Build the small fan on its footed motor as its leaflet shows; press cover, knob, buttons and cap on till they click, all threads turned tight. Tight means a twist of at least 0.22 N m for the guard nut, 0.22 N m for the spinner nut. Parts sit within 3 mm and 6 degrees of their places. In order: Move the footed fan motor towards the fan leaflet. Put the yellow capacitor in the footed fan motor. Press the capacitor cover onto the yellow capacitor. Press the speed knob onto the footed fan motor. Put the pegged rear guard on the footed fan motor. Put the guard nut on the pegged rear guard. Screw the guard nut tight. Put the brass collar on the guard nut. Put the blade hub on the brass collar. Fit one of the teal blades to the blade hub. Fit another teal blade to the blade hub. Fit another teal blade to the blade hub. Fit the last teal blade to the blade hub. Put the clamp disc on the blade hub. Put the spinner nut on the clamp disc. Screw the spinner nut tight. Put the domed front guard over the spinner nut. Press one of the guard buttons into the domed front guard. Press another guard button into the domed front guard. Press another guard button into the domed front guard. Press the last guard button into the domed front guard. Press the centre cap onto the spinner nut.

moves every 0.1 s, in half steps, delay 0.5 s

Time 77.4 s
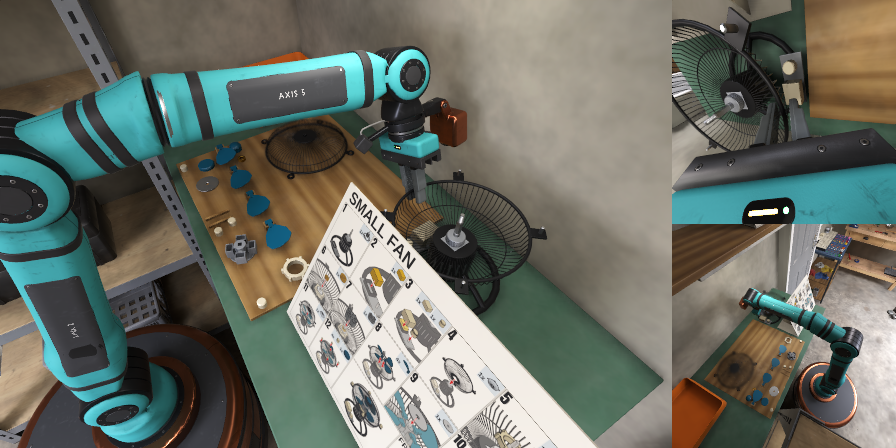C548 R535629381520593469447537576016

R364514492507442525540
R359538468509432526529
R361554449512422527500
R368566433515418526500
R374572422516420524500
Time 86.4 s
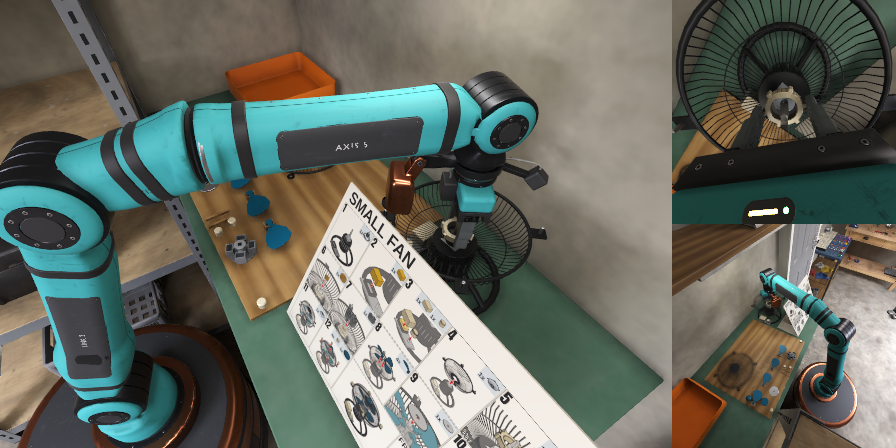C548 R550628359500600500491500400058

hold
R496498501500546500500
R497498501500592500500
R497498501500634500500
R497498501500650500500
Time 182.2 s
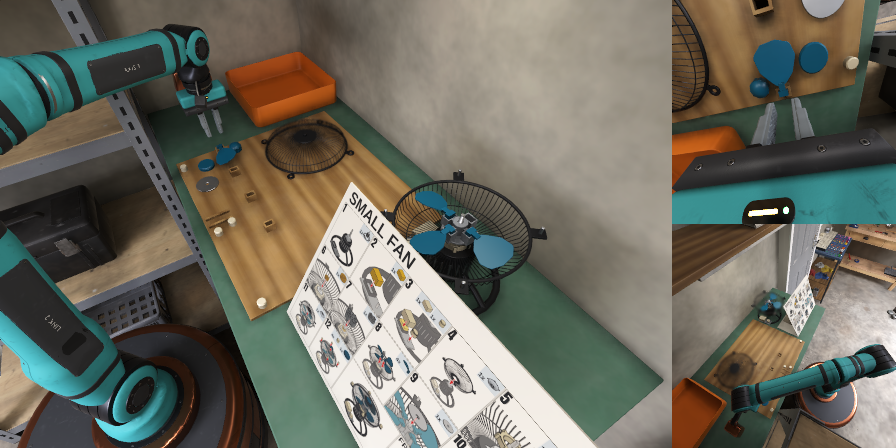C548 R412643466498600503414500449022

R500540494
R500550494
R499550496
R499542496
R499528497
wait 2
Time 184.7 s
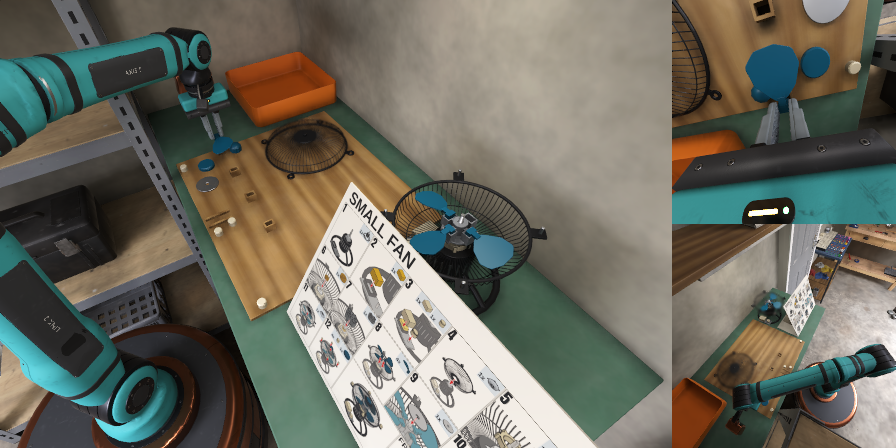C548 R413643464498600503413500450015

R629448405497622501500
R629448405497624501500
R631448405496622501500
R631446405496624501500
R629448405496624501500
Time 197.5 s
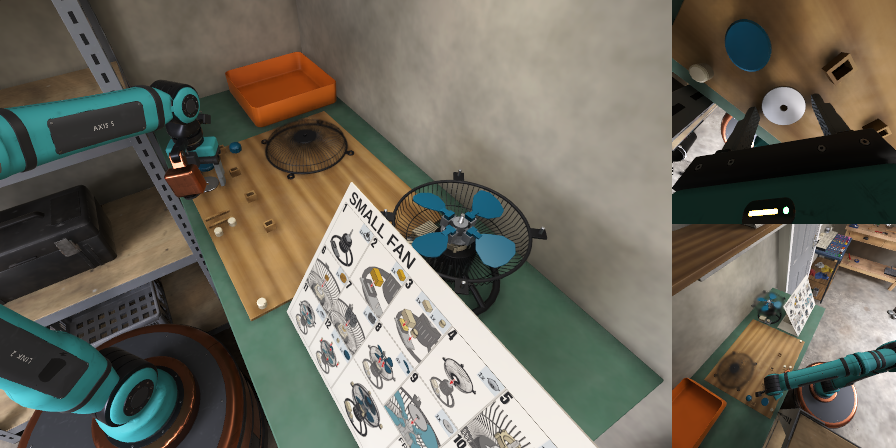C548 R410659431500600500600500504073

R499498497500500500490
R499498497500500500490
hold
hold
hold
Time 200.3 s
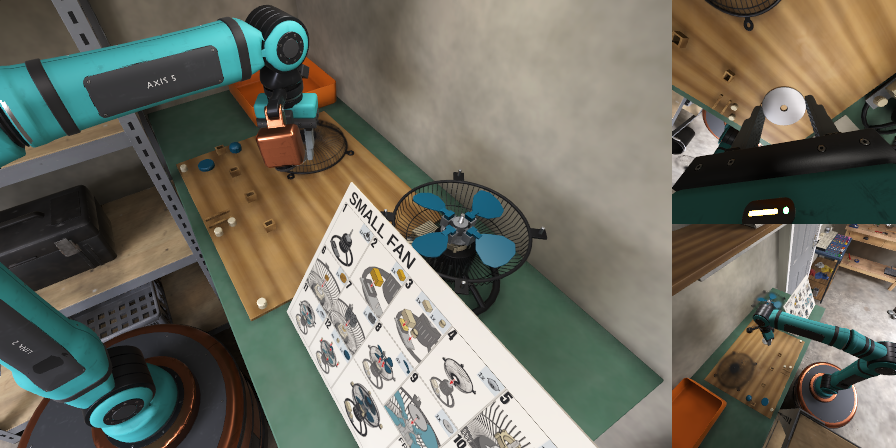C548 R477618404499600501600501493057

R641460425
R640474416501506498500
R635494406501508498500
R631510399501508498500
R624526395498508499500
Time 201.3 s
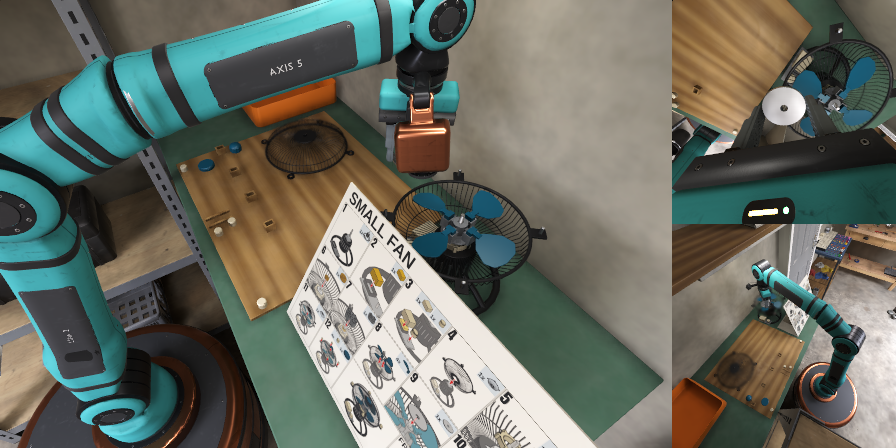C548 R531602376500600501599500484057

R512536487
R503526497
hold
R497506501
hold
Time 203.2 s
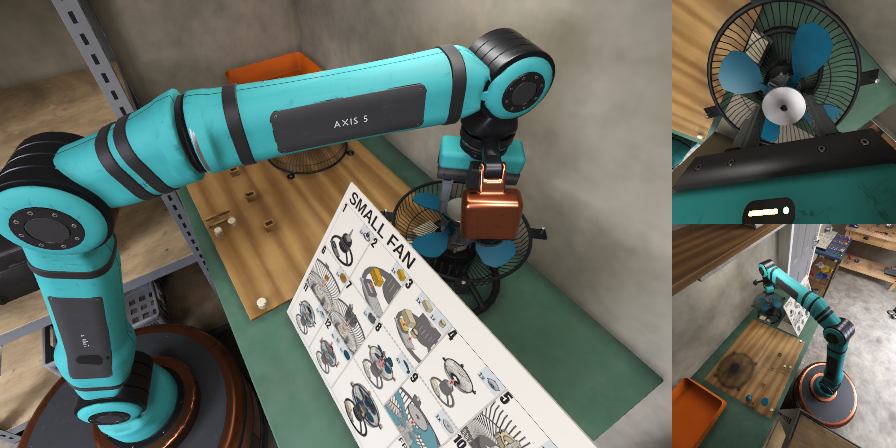C548 R550615359500600500598500480057

R497512501
R497514501
R496514501
R496516501
R496518501
R496496501
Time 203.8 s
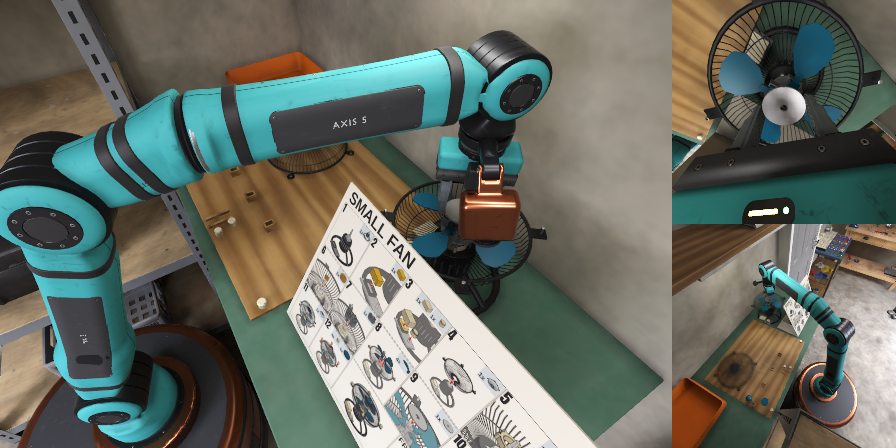C548 R550616359500600500598500480057

hold
hold
R495490503
hold
hold
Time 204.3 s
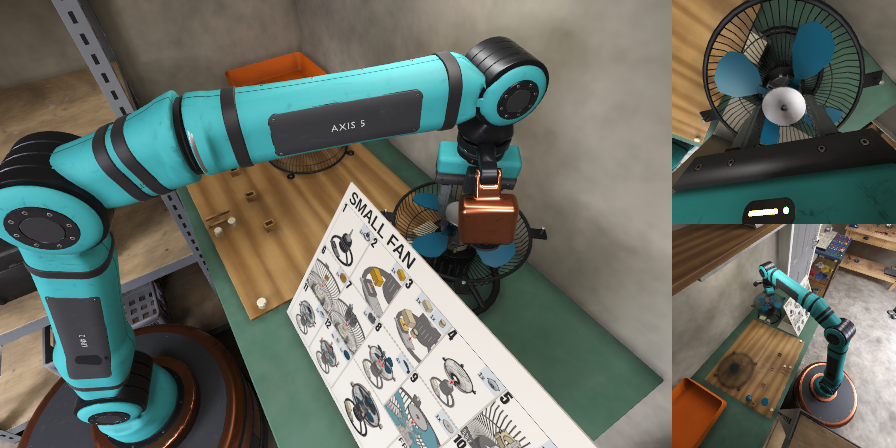C548 R550617359502600500598498480057

R497496501
R496494501
hold
R496498501
R497502501
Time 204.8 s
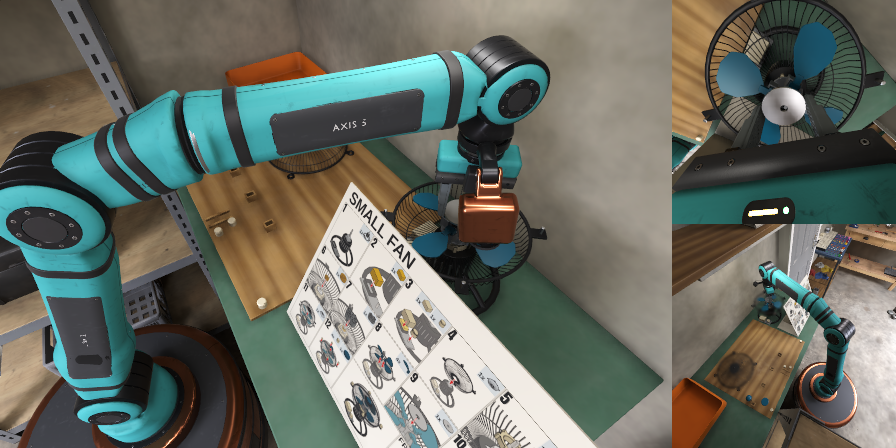C548 R550617359500600500598500480056

R497506501
R497506501
R497508501
R497512501
R497516501
R497520501
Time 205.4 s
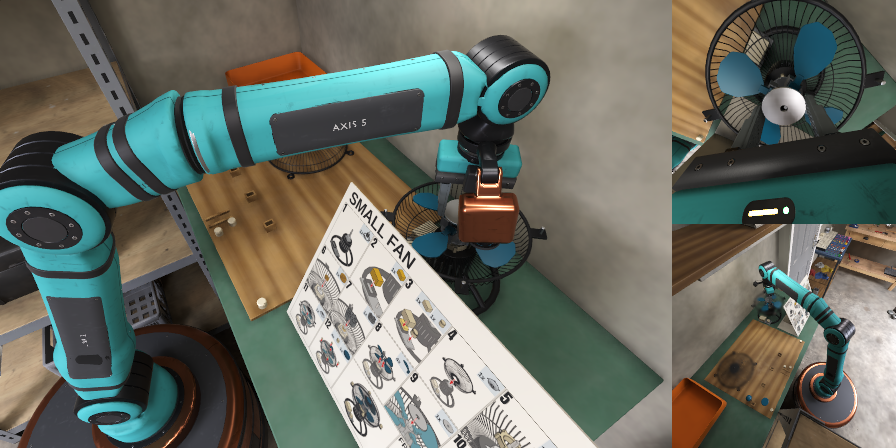C548 R550617359500600500598500480056

R497498501
hold
R498494499
hold
hold
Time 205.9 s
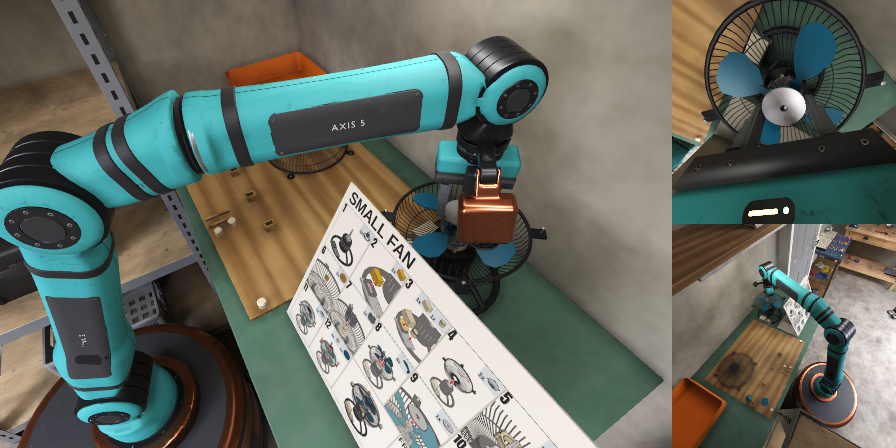C548 R550617359501600500598499480056

hold
R496494501
R496492501
R496490501499500502500
R498492499498500506500
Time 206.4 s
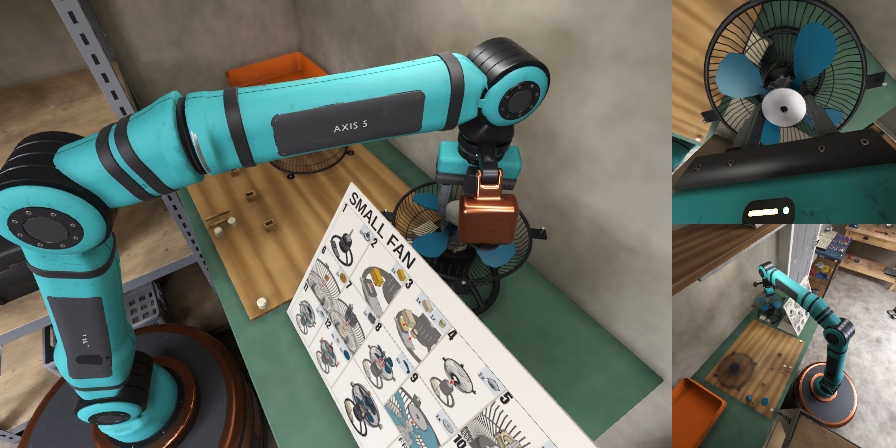C548 R550617359500600500598500480056

R499496497498500508500
hold
R496500499
R496500499
R496502501
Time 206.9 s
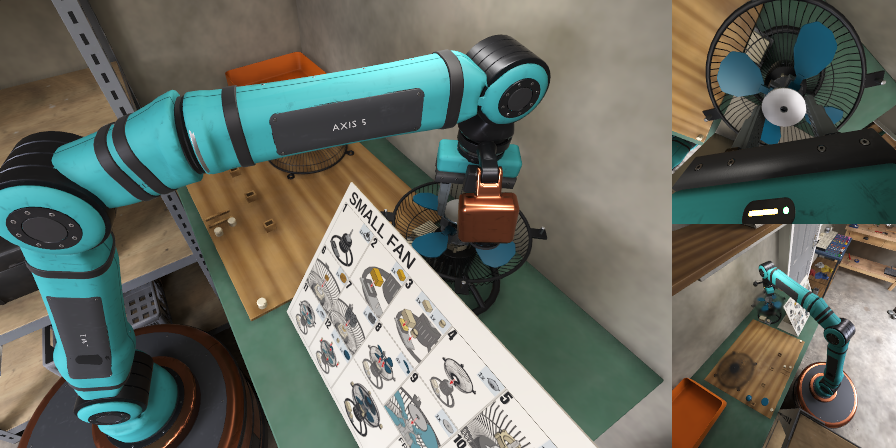C548 R550616359500600500598500480056

R497504501
R497506501
R497506501
R496506499
R496510501
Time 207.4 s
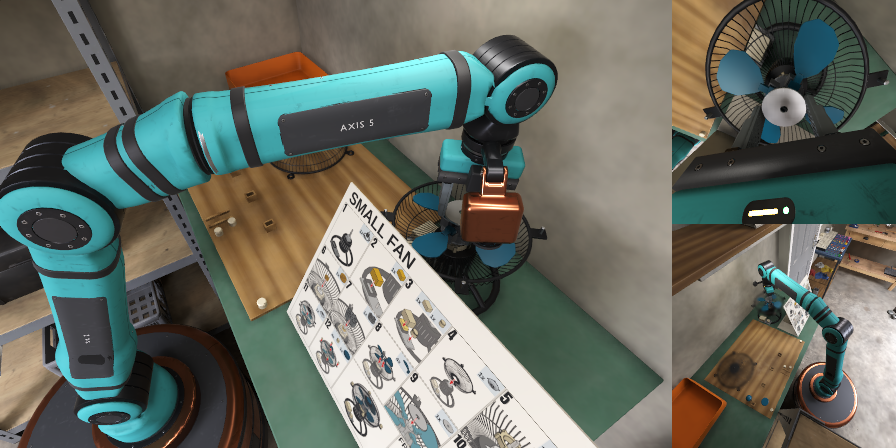C548 R550617359497600499598503480056

R496516501
R496520501
R497496501500500500500
R496494501499500502500
hold
hold
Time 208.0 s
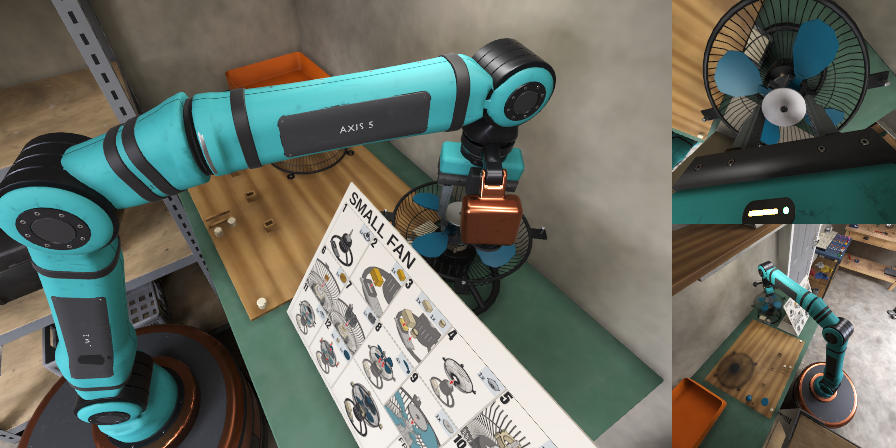C548 R550618359497600499598502480056

hold
hold
hold
R494498500
R494502500
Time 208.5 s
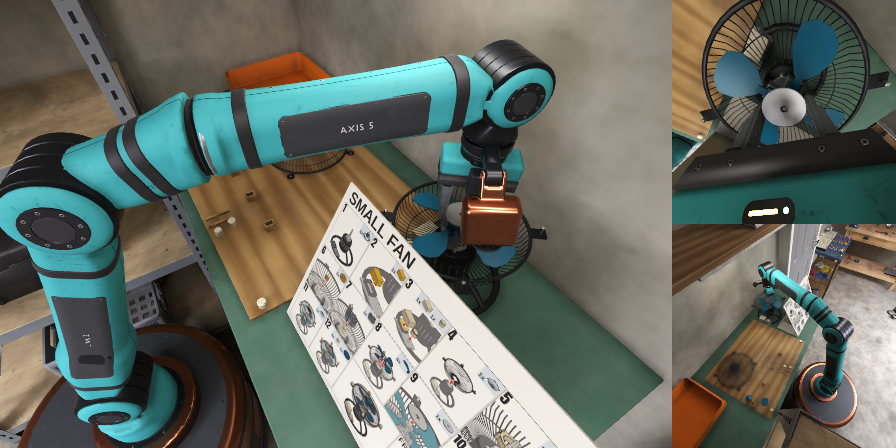C548 R550618359497600499598502480056

R494504500
R494508500
hold
R494502500
hold
R496500501
R496502501
hold
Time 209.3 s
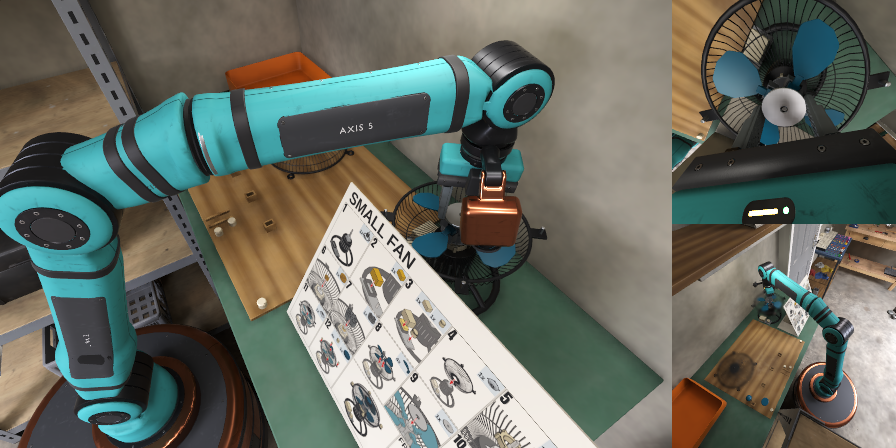C548 R550619359498600499598502480056

hold
R494502500
R494502500
hold
R494502500
hold
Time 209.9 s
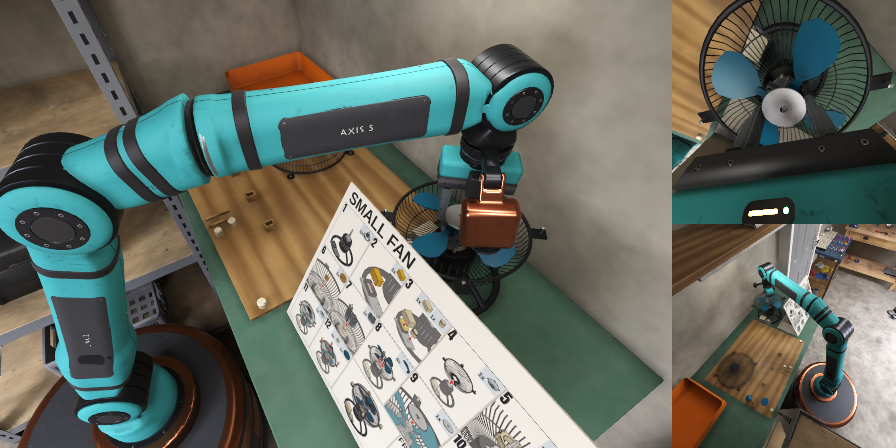C548 R550620359497600499598502480056

R496502501
hold
R496502501
hold
R494502500
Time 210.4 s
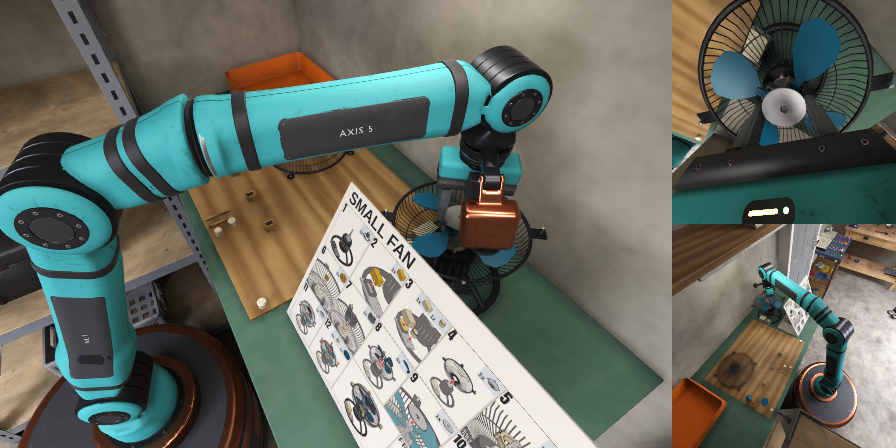C548 R550620359498600499598502480056

hold
R494502500
hold
R494502500
hold
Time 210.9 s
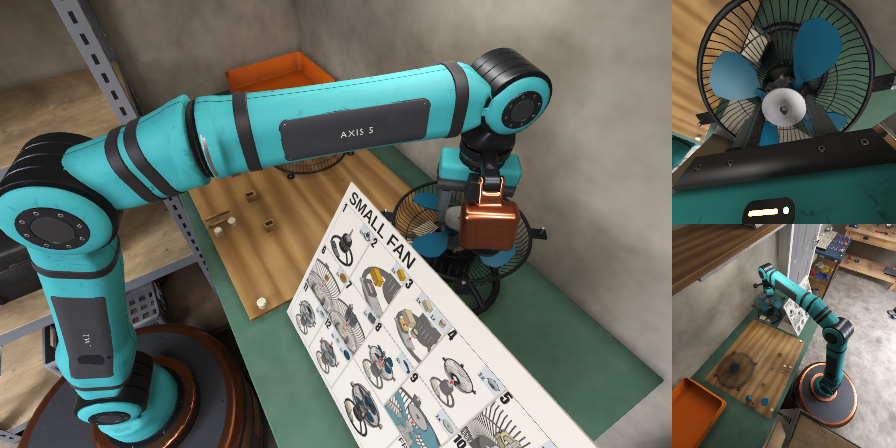C548 R550621359497600499598502480056

R496502501
hold
R496502501
R494502500
R494502500
R494502500
R494502500
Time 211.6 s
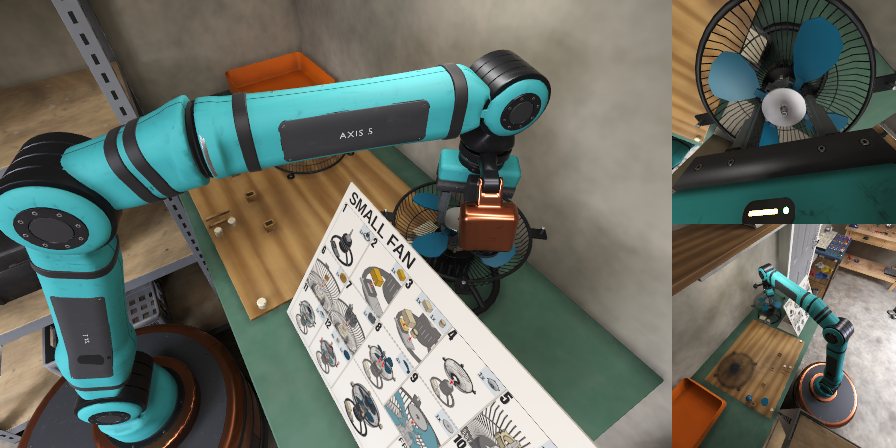C548 R550621359498600499598502480056

hold
R496504501
hold
R494504500
R496504501
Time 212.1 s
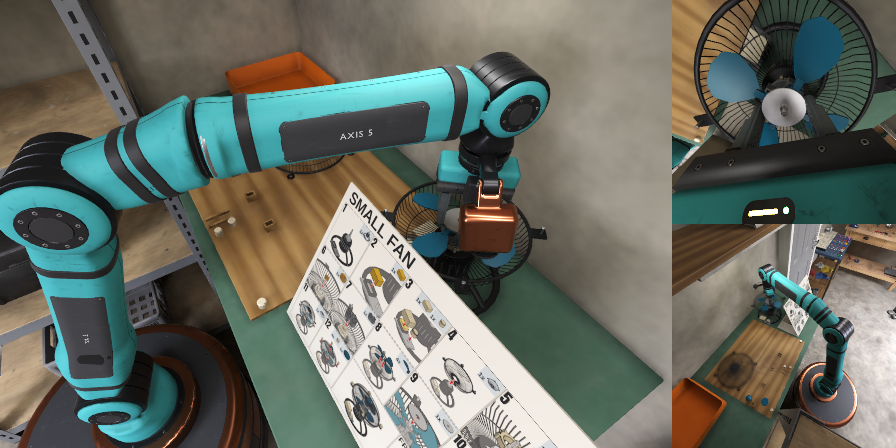C548 R550622359498600499598502480056

R497506501
R497504501499500502500
hold
hold
hold
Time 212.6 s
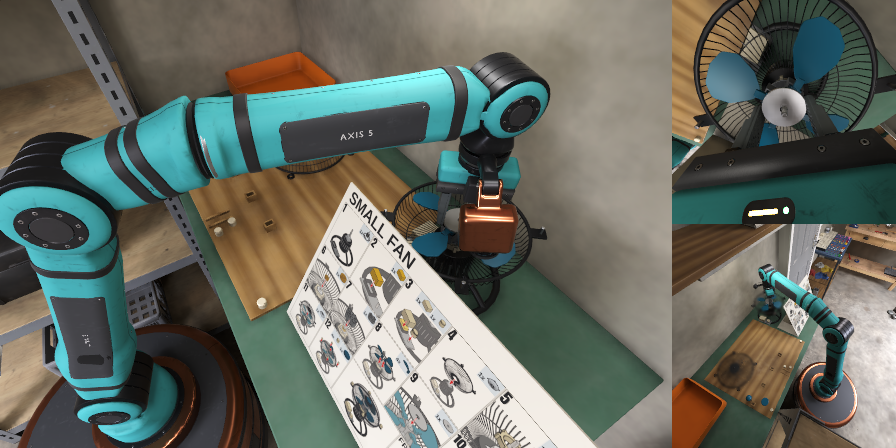C548 R550622359498600499598502480056

R498504499
R496504499
R494504500
R495504503
hold
R497504503
hold
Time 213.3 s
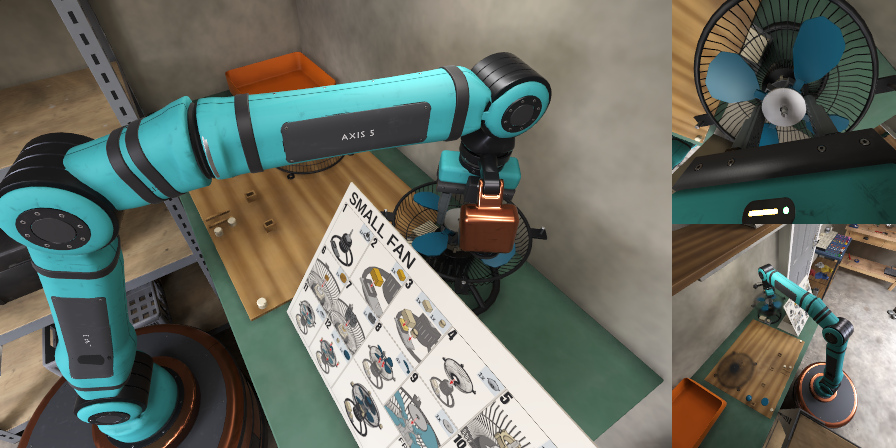C548 R550622359497600499598503480056

R497504501
hold
R500504500
R498504499
R497504497
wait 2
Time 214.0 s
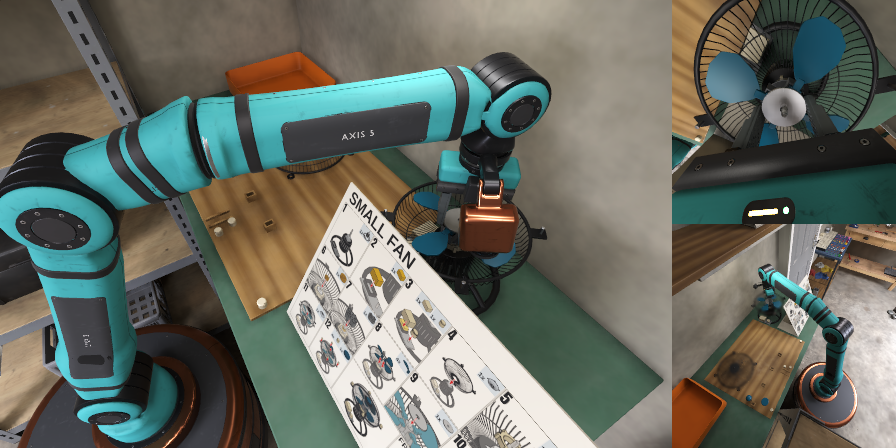C548 R550622359497600499598503480056

R494502498
R492504498
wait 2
R492502499
R491502501
R495504503
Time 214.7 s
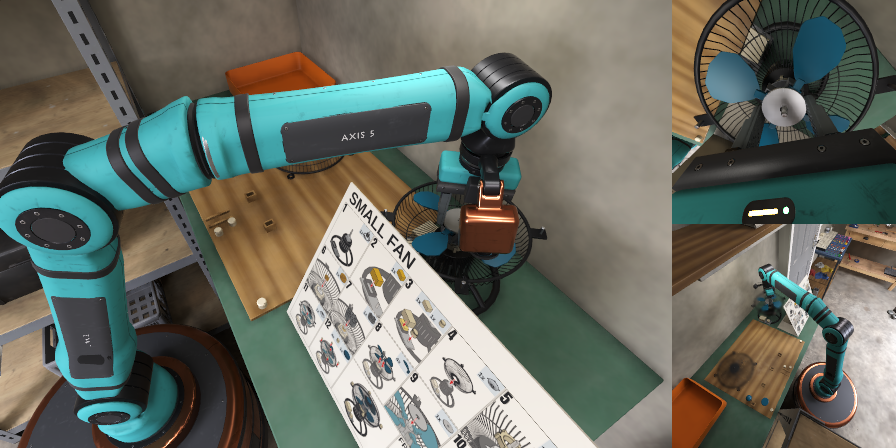C548 R550622359497600499598503480056

R497504503
R501504504
R505504506
hold
R505504504
hold
R504504501
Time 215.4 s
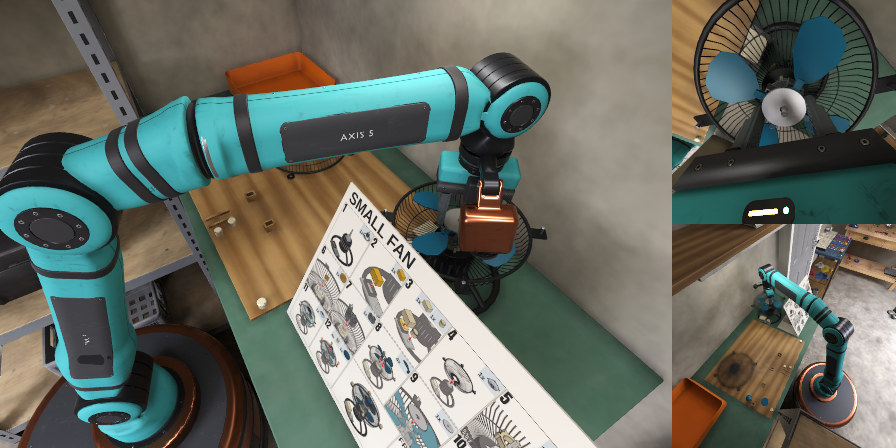C548 R550622359497600499598503480056

R501504503
R503504505
hold
R504504508
hold
R501506503500500500500
R497506501
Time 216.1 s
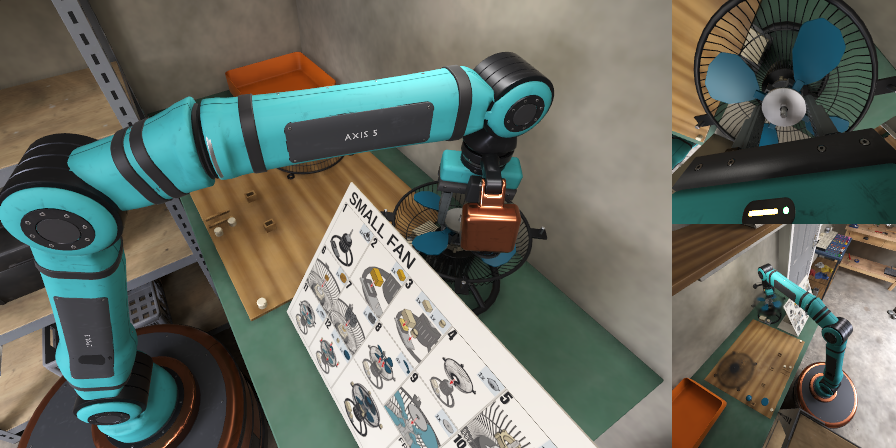C548 R550622359496600499598504480056

R496506499499500502500
R494506498
R492502498
R491500495
hold
R495502496499500502500
hold
R496502499
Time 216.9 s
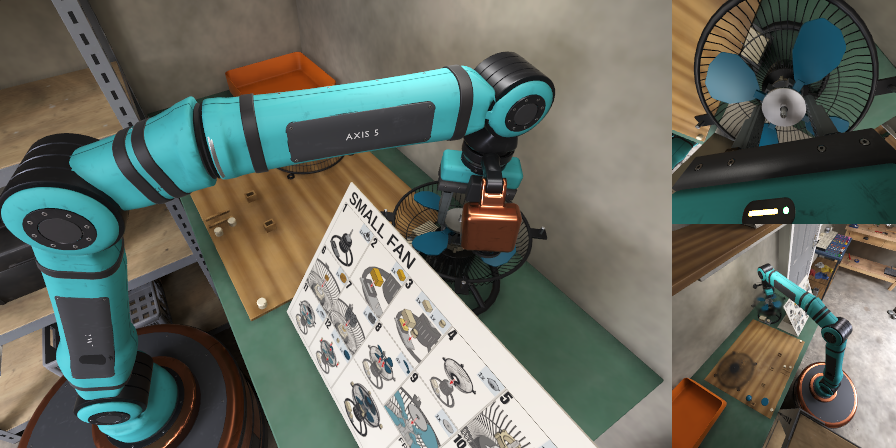C548 R550622359495600498598504480056

hold
R499502497
R499504496
R501504496
hold
R501504496
R502504494
R504504493
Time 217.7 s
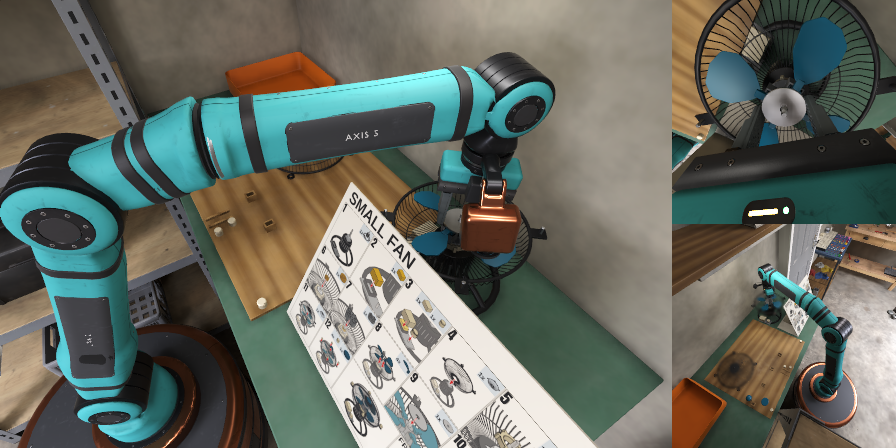C548 R550622359495600499598505480056

R503504490
hold
R501506492
R497506495500500500500
R494508498502500501500
R494508498501500503500
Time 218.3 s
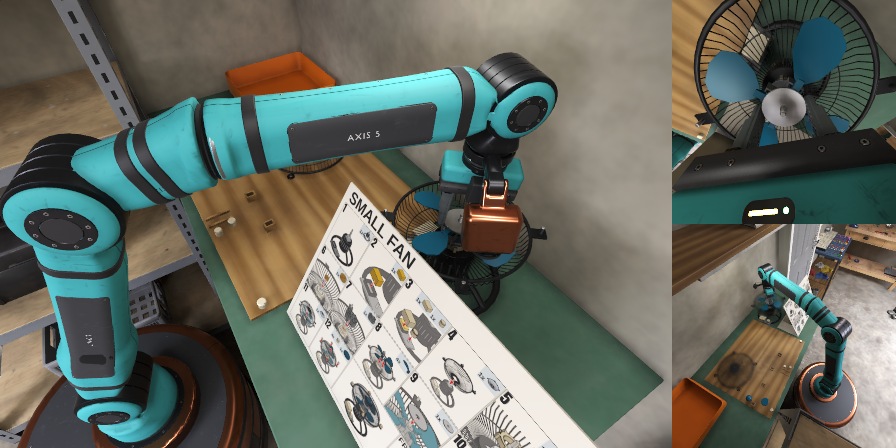C548 R550622359494600499598505480056

R496506501501500503500
R496504501
R497502503
R498500506
R498502506
R500504506
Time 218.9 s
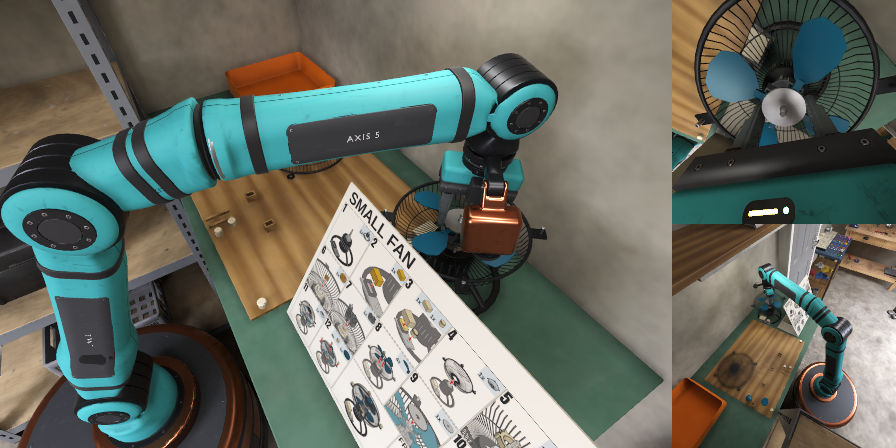C548 R550622359494600500598505480056

R499504508
R499504510
R498504508
R501506504
R501504504
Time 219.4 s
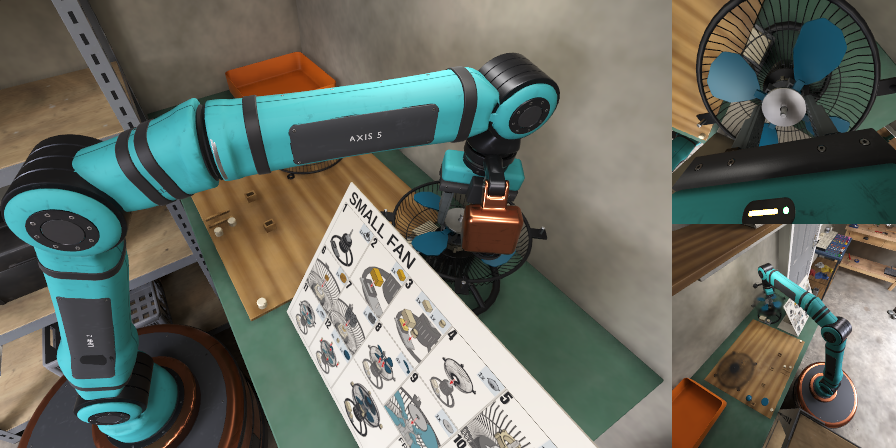C548 R550622359493600500598506480056

R499502502
R498500499
R499498497
R497500495
R495502494
R494504494
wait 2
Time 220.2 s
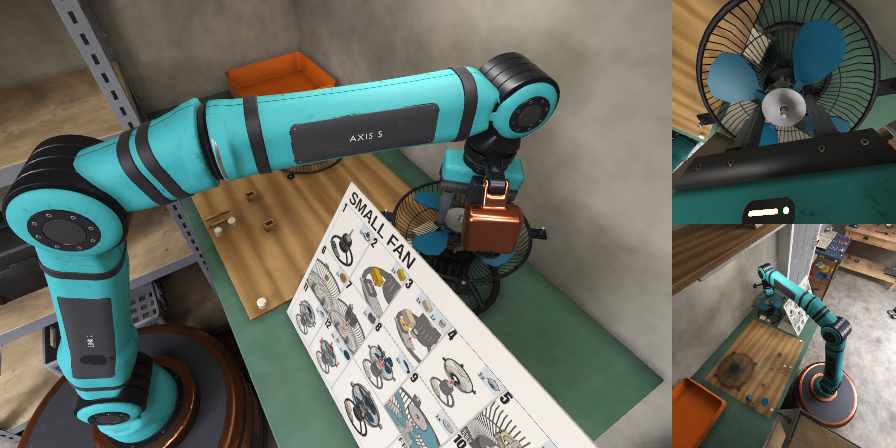C548 R550622359493600500598507480056

hold
R497504495
R495504494
R494502492
hold
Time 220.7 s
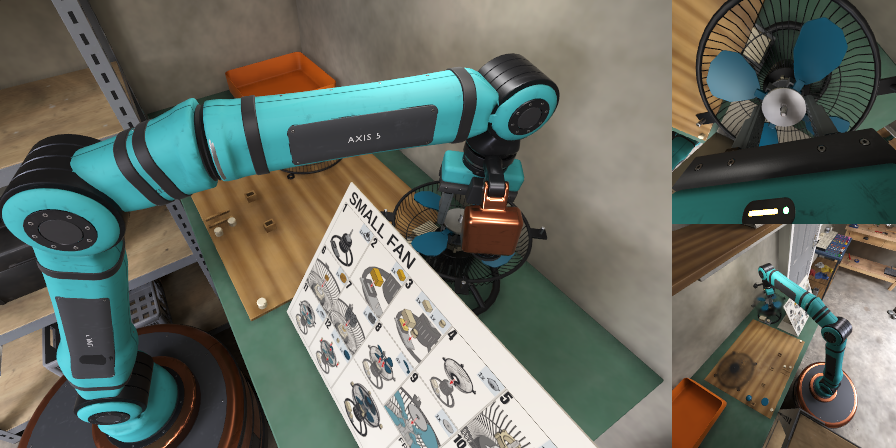C548 R550622359494600501598506480056

R492504491
R492502493
R495500496
R498496499
R501498503
R503500505
R504502508
R504504508
R502506507
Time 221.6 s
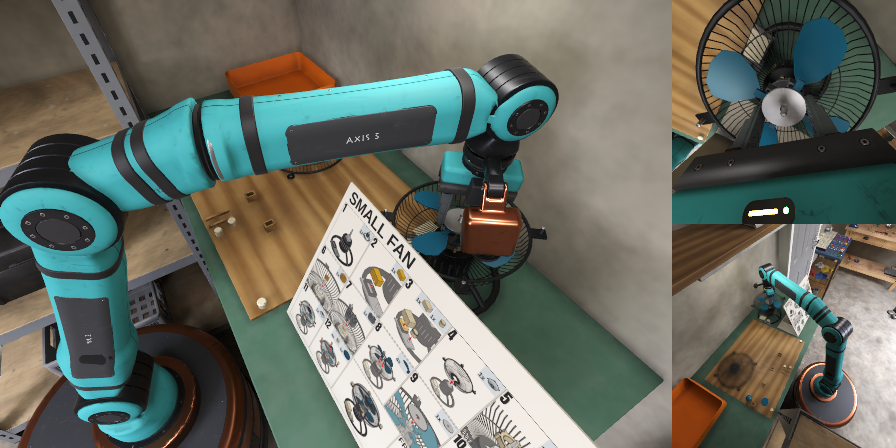C548 R550622359494600501598506480056

R501506504
R499506504
R497504501
R496504501
R494504500
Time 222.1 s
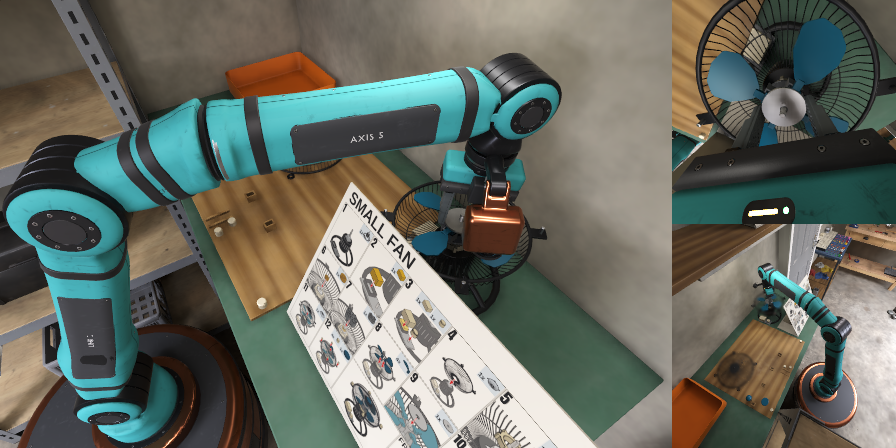C548 R550622359493600500598507480056

R495504503
hold
R495504503
R493504502
R491504503
R492504506
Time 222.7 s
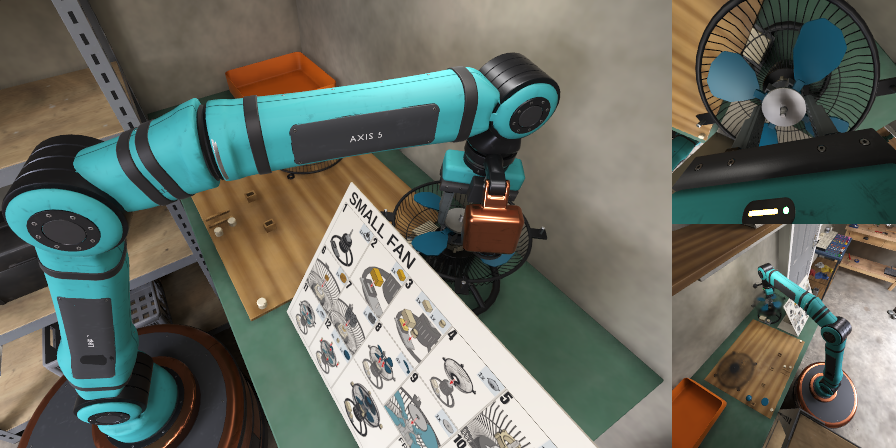C548 R550622359493600500598506480056

R492502506
R491502508
hold
R492502512
hold
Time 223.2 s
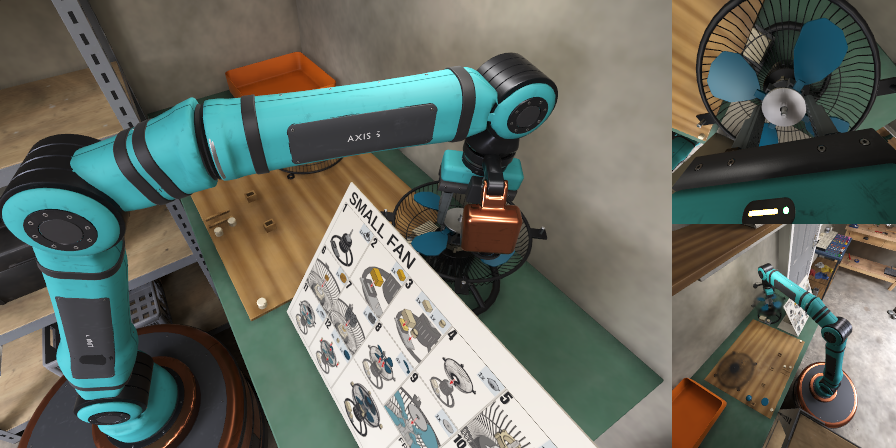C548 R550622359494600500598506480056

R495498509
R498496506
R502496501
R503500497
R503502497
R503506497
R501506498
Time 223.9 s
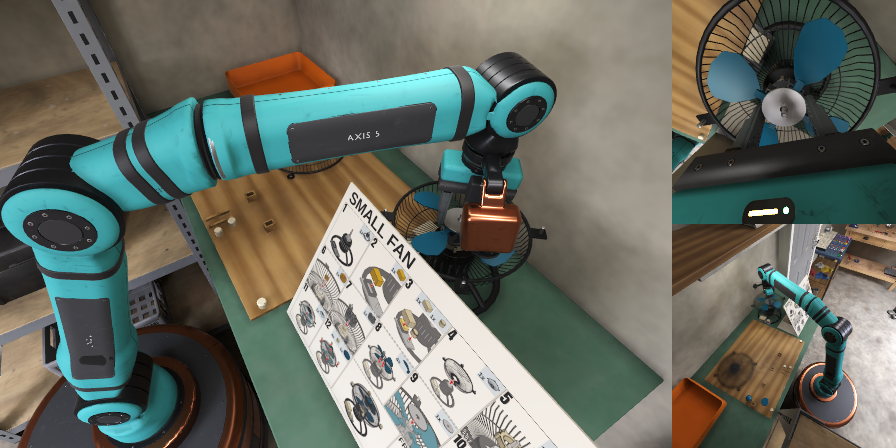C548 R550622359494600499598506480056

hold
R499506497
hold
R496504499
hold
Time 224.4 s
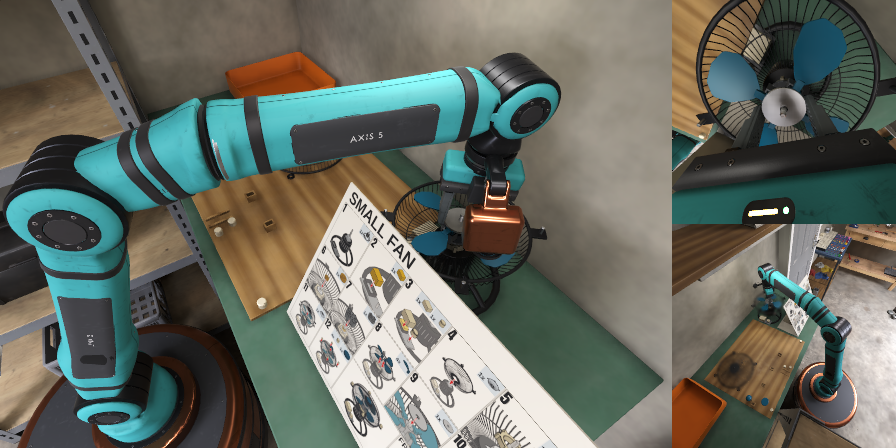C548 R550622359493600500598507480056

R498504499
R500504500
R502504501
R503504503
hold
R506504502
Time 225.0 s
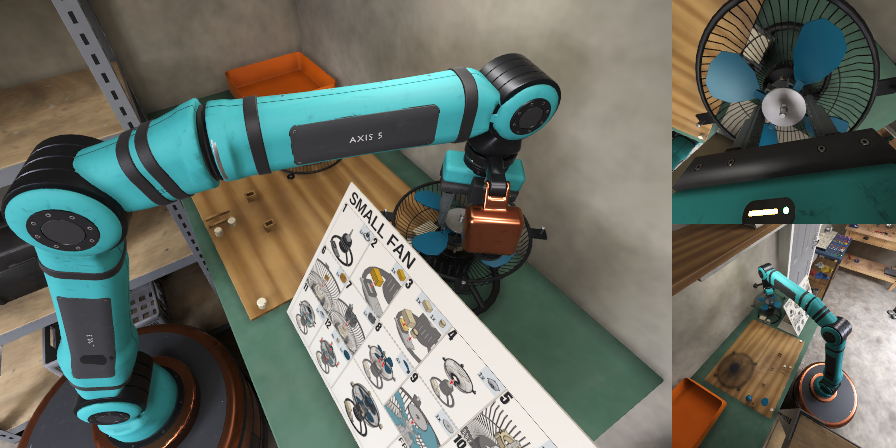C548 R550622359493600500598507480056

R508506501
hold
R506504500
R500504500
R496504499
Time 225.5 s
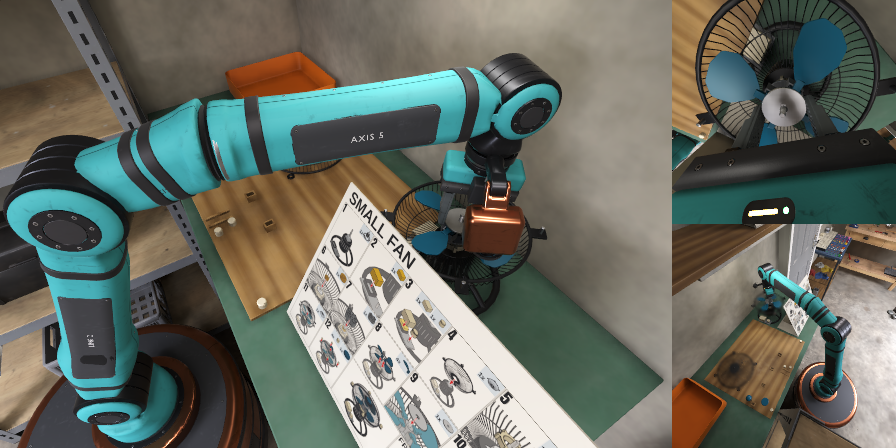C548 R550622359493600500598507480056

R490504499
R486504498
R484504497
R485502500
hold
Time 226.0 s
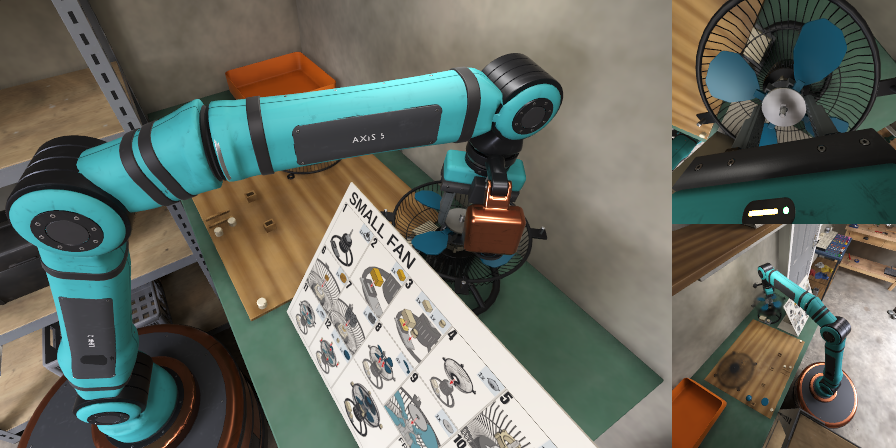C548 R550622359492600500598507480056

R496496501500500500500
hold
hold
hold
hold
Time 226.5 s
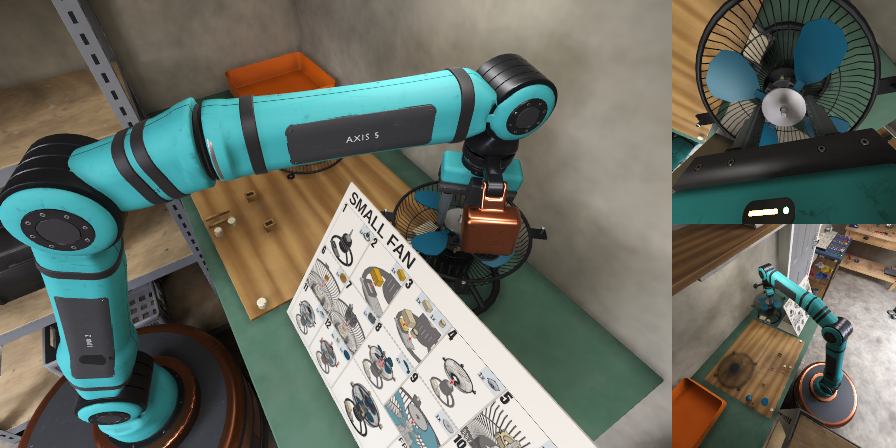C548 R550622359495600500598505480056

R497496501500500500500
hold
hold
hold
R497498501500500500512
hold
